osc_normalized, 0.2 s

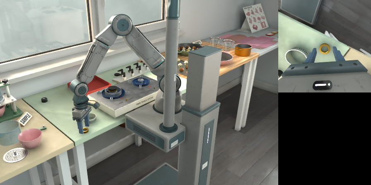R 249 419 22, 0 -1 -100, -51 86 -1, 56. Base. Camera -801 1013 795, 66 -61 -44, -69 -73 -1

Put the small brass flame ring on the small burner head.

[-0.002, 0.002, -0.036, 0.000, 0.000, 0.000, -0.01, 0.000, 0.000, 0.000]
